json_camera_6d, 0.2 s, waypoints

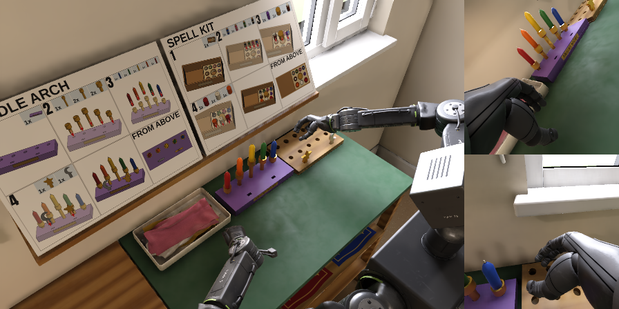R 245 -74 1385, -65 62 45, -21 -71 67, 31, tips 13 18 104, 20 60 105, 6 61 105, -9 34 55, -18 33 50. L 19 274 1157, -4 57 82, 23 81 -55, 38, tips 13 -14 105, 18 -64 105, 3 -64 105, -10 -65 102, -23 -67 92. Base. Camera 1091, 0 -70 -72
{"right": {"position": [0.245, -0.074, 1.385], "rotation": [-0.733, -0.340, -0.589, -0.214, -0.707, 0.674], "gripper": 0.031, "thumb": [0.013, 0.018, 0.104], "index": [0.020, 0.060, 0.105], "middle": [0.006, 0.061, 0.105], "ring": [-0.009, 0.034, 0.055], "little": [-0.018, 0.033, 0.050]}, "left": {"position": [0.019, 0.274, 1.157], "rotation": [0.973, -0.164, 0.162, 0.227, 0.807, -0.546], "gripper": 0.038, "thumb": [0.013, -0.014, 0.105], "index": [0.018, -0.064, 0.105], "middle": [0.003, -0.064, 0.105], "ring": [-0.010, -0.065, 0.102], "little": [-0.023, -0.067, 0.092]}, "base": [0.000, 0.000, 0.000]}

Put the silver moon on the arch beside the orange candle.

{"right": {"position": [0.303, -0.093, 1.410], "rotation": [-0.701, -0.323, -0.636, -0.290, -0.685, 0.668], "gripper": 0.026, "thumb": [0.013, 0.019, 0.104], "index": [0.019, 0.059, 0.105], "middle": [0.006, 0.059, 0.105], "ring": [-0.009, 0.034, 0.055], "little": [-0.018, 0.033, 0.050]}, "left": {"position": [0.019, 0.274, 1.157], "rotation": [0.970, -0.177, 0.168, 0.241, 0.804, -0.543], "gripper": 0.037, "thumb": [0.013, -0.014, 0.105], "index": [0.018, -0.063, 0.105], "middle": [0.003, -0.064, 0.105], "ring": [-0.010, -0.064, 0.102], "little": [-0.023, -0.067, 0.092]}, "base": [0.000, 0.000, 0.000]}
